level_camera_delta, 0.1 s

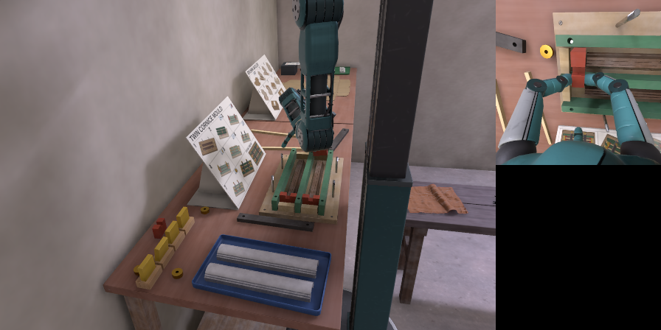R 210 608 1253, 18 98 4, -70 16 -70, 84, tips 0 -18 153, 16 9 153, -100 57 133. Base. Camera 701, -4 47 88, 100 8 0

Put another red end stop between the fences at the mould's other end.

R501503500501500503485t500507497i490494495m500500500 B500500500
